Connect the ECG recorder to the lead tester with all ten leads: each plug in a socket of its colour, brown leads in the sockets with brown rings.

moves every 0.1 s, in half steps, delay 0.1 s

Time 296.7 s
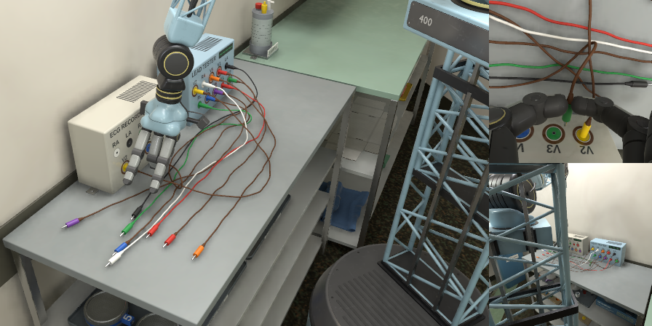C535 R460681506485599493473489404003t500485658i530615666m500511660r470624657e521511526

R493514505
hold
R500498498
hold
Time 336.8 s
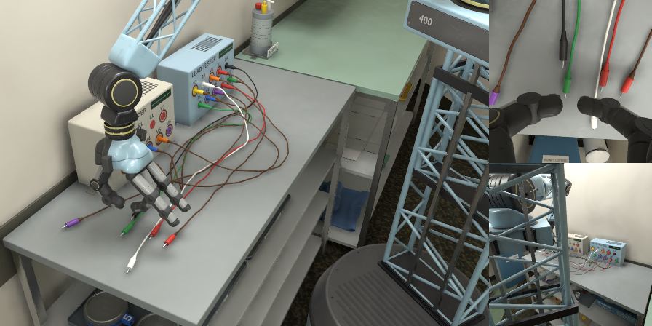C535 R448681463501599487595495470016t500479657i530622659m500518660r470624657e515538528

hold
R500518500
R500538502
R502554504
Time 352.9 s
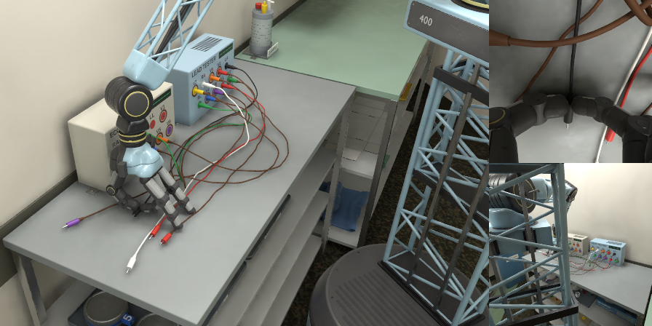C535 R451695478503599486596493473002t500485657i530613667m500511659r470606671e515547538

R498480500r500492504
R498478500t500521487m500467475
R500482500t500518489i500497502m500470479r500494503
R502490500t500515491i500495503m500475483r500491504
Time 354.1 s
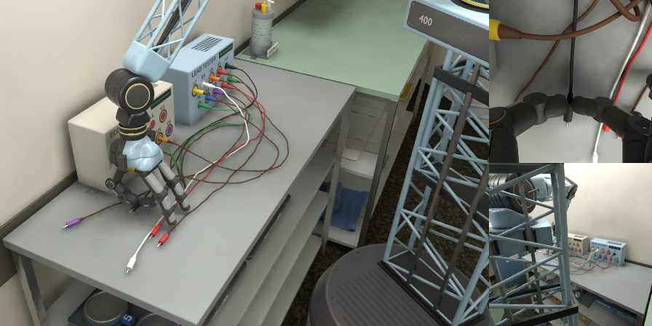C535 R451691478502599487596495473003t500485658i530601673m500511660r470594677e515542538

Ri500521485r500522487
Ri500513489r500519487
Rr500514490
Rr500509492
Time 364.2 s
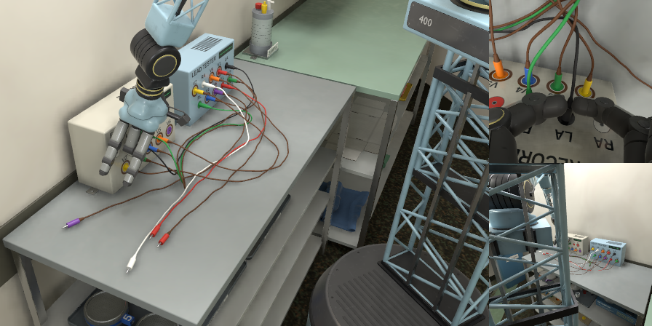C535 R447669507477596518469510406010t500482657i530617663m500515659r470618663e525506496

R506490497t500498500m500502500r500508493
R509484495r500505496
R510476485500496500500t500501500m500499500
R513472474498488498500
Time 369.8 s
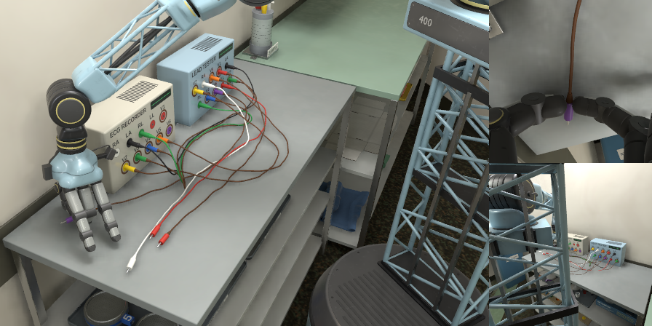C535 R417691466494599488568495427006t500483657i530616665m500512660r470620661e514566512

hold
Rr500501499
Ri500508493r500508493
hold
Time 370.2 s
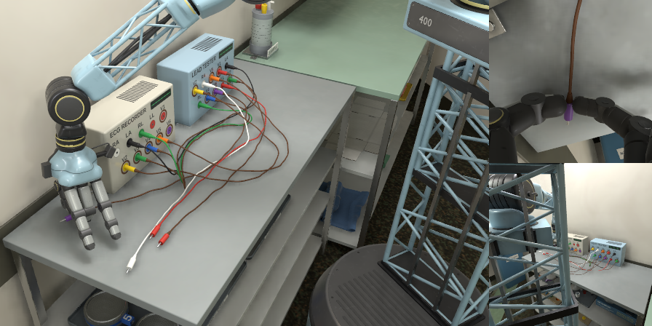C535 R417690466494599488568495427006t500483657i530619662m500512660r470619662e514565512

hold
hold
hold
hold
hold
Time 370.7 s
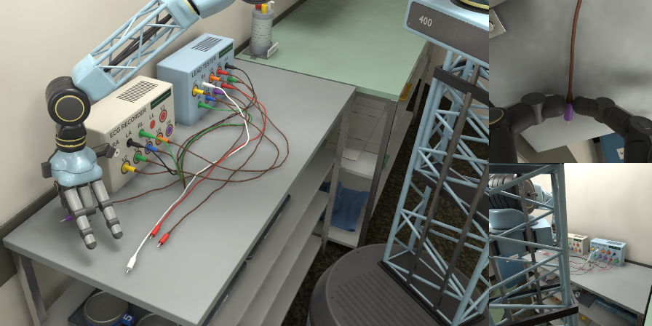C535 R417690466494599488568495427006t500483657i530626656m500512660r470626656e514565512

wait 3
Rt500508496i500497503m500488493r500497503
Rt500516491i500493506m500475483r500494506
Rt500522485i500491508m500467473r500490508
Ri500492507m500467474r500491507
Rt500522486i500492506r500492506
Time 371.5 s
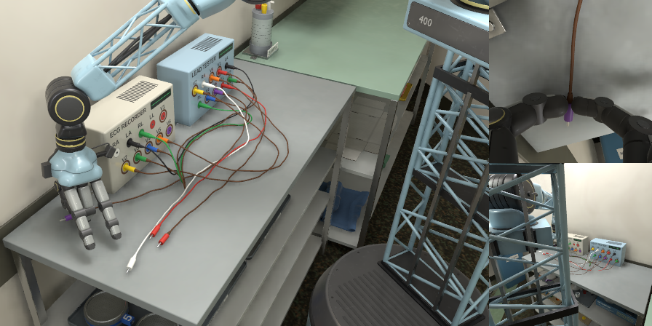C535 R417691466494599488568495427003t500485656i530619662m500511659r470618663e514565512

Rt500520487i500492506m500468476r500492506
Rt500517489i500492506m500472480r500492505
Rt500514492i500492505m500476484r500492505
Rt500511494i500492505m500481488r500492505
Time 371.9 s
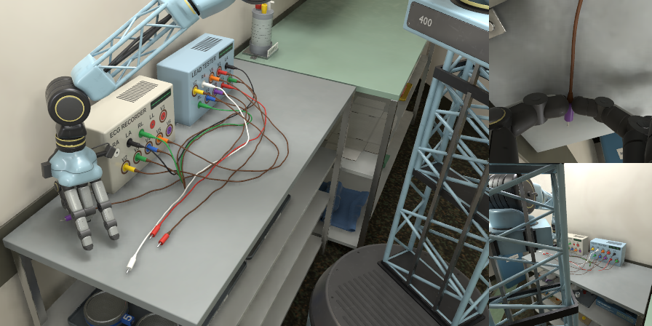C535 R417691466494599488568495427003t500486657i530610669m500511660r470608669e514565512

Rt500509495i500496503m500483490r500492505
Ri500496502r500492505
Ri500498501r500495502
Rt500510494i500500499r500499500
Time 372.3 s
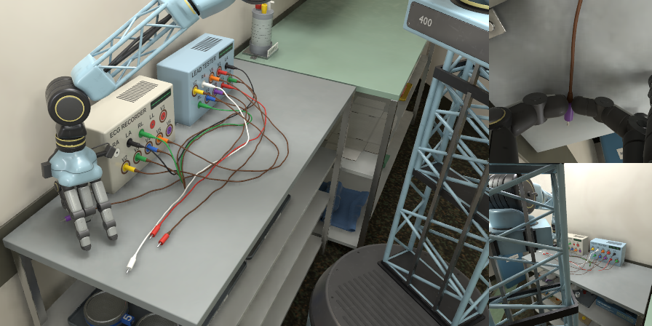C535 R417691466494599488568495427003t500485657i530603673m500511660r470599675e514565512

Ri500499500r500500499
Ri500498501r500498501
Ri500495502r500496501
hold
hold
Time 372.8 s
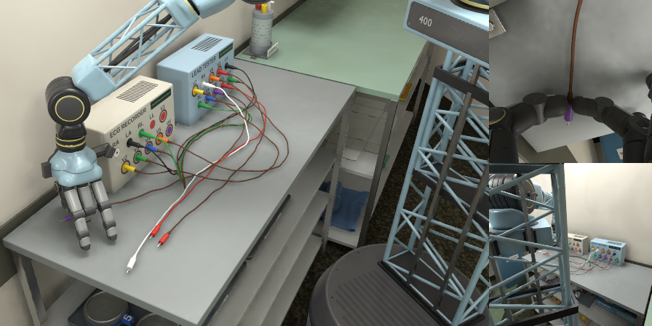C535 R417691466494599488568495427003t500485657i530599675m500511660r470595676e514565512

Ri500517490r500516492
Ri500521487r500522487
Ri500521486r500521487
Ri500516487r500518486
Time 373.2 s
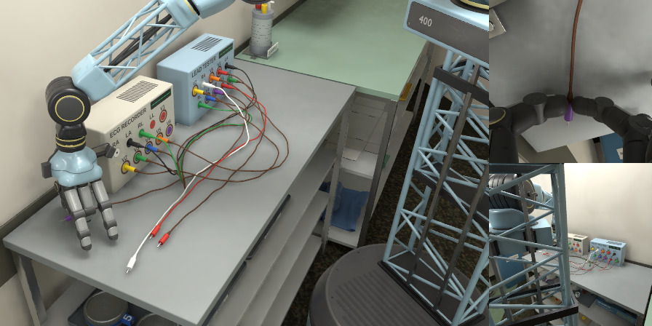C535 R417691466494599488568495427003t500485657i530610668m500511660r470607670e514565512

hold
Rr500508493
hold
hold
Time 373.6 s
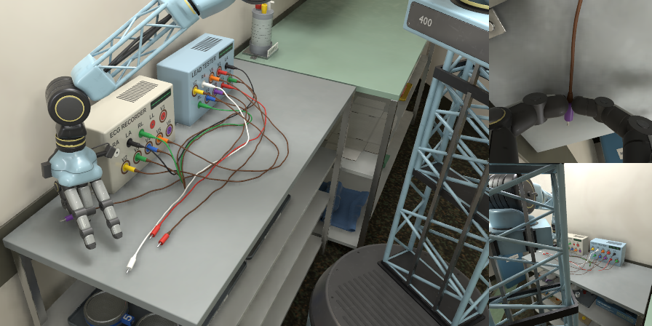C535 R417691466494599488568495427003t500485657i530626655m500511660r470625656e514565512

hold
R511480495498502500500
R525460491498504500500
R545442490500508500500
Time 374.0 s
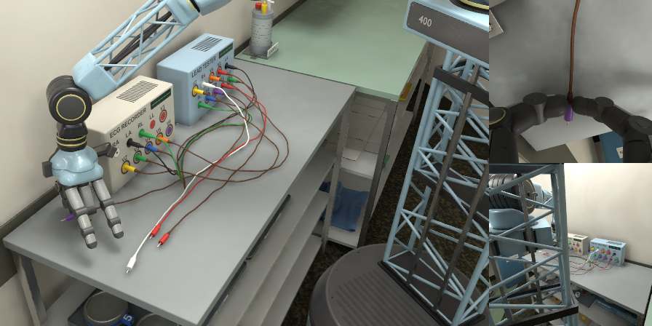C535 R419688465494599487567495426003t500485657i530626655m500511660r470626655e514563513

R563438492500510498500e502386534
R575434501500514498500e508380545
R582432512500516498500e514380547
R586434527500518498500
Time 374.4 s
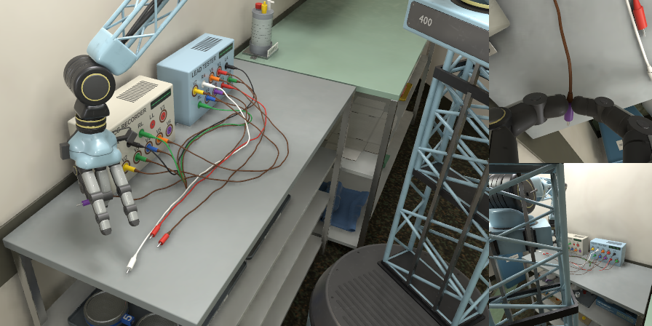C535 R434674465492599488560495420003t500485657i530626655m500511660r470626655e515534522

R590434541498522496500
R590436561498524496500
R587442582498526496500
R581452597499528496500
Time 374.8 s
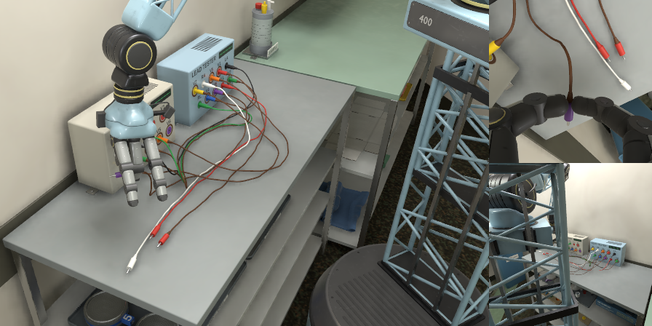C535 R450663474491599488548494412003t500485657i530626655m500511660r470626655e520515528

R572462608499530496500
R565472615499530496500
R558484624498532496500
R551498629498532498500
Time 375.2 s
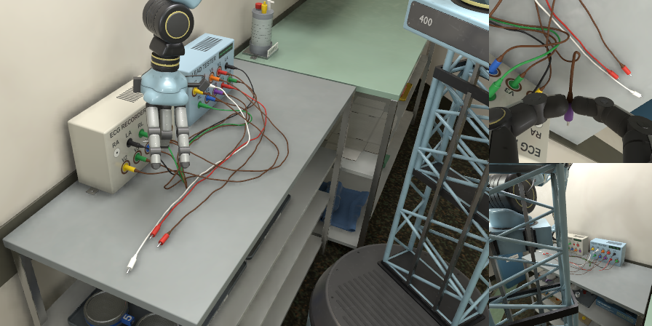C535 R466656500489599489525492404003t500485657i530626655m500511660r470626655e531494541

R544510627498534498500
R538526626500538498500
R532542623500540498500
R526562612500542498500
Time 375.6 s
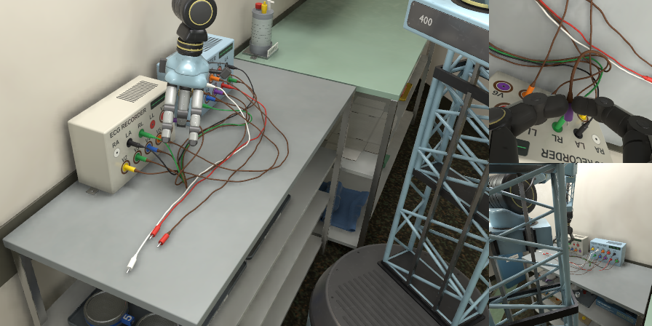C535 R474660525487599491499490400003t500485657i530626655m500511660r470626655e535491552

R520580592498542498500
R511588567500540500500
R501584542500532500500
R494568519502522502500
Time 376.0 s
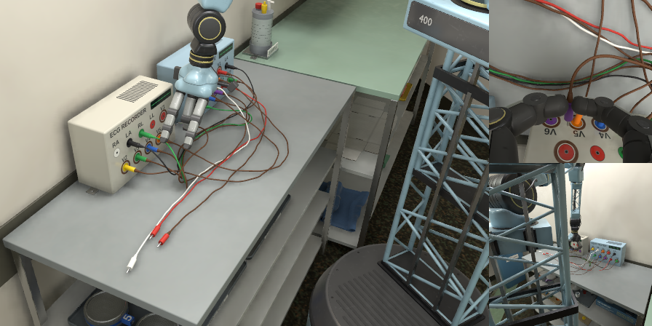C535 R476677540486599493472489405003t500485657i530626655m500511660r470626655e530503555

R493550509502512502500
R492530503
R494516503502502500500
R498506502
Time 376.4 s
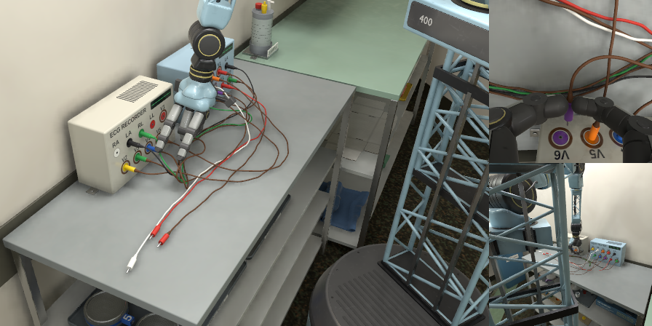C535 R475684542484598494467489406003t500485657i530626655m500511660r470628653e527509554

hold
hold
hold
R485500508499510492500
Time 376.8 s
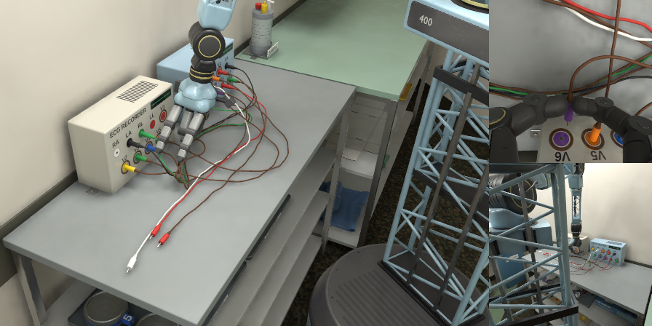C535 R475684542484599494467489406003t500485657i530626655m500511660r470628653e527509554

R474500515496518486500
R468500520497516488500
R470500518
R473500511
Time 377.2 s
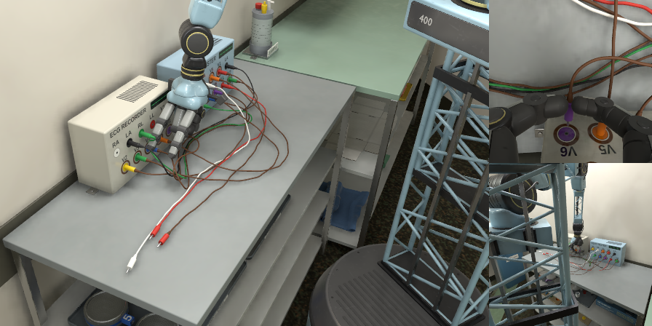C535 R471684544489599493461489409003t500485657i530626655m500511660r470628654e527511558

R477500509502504500500
R477498509503500506500
R477496509505496509500
R483494506503498508500
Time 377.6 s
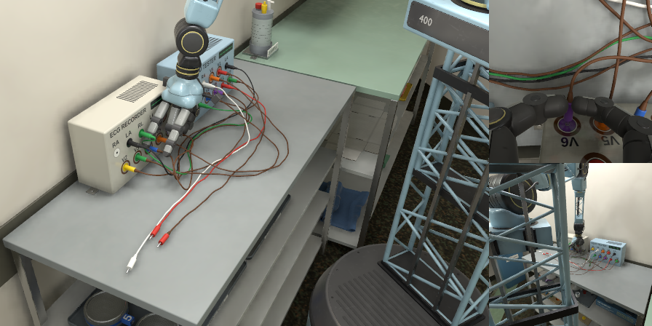C535 R467684546486599494464489407003t500485657i530626655m500511660r470627654e527513558

hold
R490498503
hold
Rt500499500i500498502m500503500r500497503
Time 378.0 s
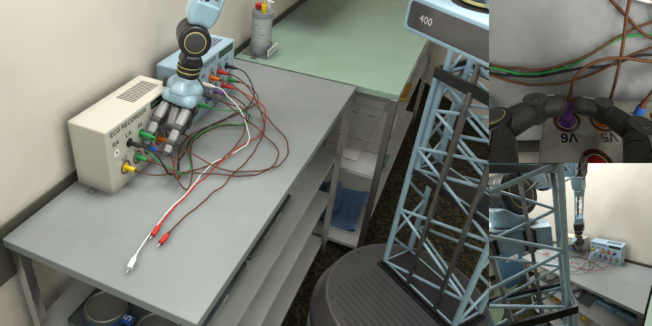C535 R467684547484599495465489407003t500485658i530626655m500511660r470627654e527512557

R496498501t500495500m500507500r500497504
R500498498t500494500m500509500
R502498498t500494500r500496504
R502500498502504500500t500498500m500502500
